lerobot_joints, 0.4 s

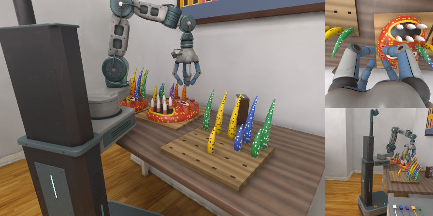R joints -8 75 4 108 -1 67 -89, 360 -280 1018, 1 0 -100, 92 40 1, 34, tips 0 -26 157, 26 0 158, 0 27 157, -26 0 158. Torso joints 587. Base. Camera -567 -506 1203, 88 34 -32, 35 -94 -3
{"j1.pos": -8.4, "j2.pos": 74.8, "j3.pos": 4.3, "j4.pos": 108.5, "j5.pos": -0.9, "j6.pos": 67.1, "j7.pos": -88.9, "grip.pos": 21, "thumb_x.pos": 0.0, "thumb_y.pos": -26.5, "thumb_z.pos": 157.2, "index_x.pos": 26.2, "index_y.pos": 0.0, "index_z.pos": 157.7, "middle_x.pos": 0.0, "middle_y.pos": 26.8, "middle_z.pos": 157.4, "ring_x.pos": -26.3, "ring_y.pos": 0.0, "ring_z.pos": 157.6, "t1.pos": 586.8, "forward.pos": 0.0, "left.pos": 0.0, "turn_left.pos": 0.0}

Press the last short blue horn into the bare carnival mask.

{"j1.pos": -3.3, "j2.pos": 83.3, "j3.pos": 12.7, "j4.pos": 101.4, "j5.pos": -0.1, "j6.pos": 65.6, "j7.pos": -102.0, "grip.pos": 21, "thumb_x.pos": 0.0, "thumb_y.pos": -26.6, "thumb_z.pos": 157.2, "index_x.pos": 26.1, "index_y.pos": 0.0, "index_z.pos": 157.7, "middle_x.pos": 0.0, "middle_y.pos": 26.3, "middle_z.pos": 157.3, "ring_x.pos": -26.2, "ring_y.pos": 0.0, "ring_z.pos": 157.8, "t1.pos": 587.9, "forward.pos": 0.0, "left.pos": 0.0, "turn_left.pos": 0.0}
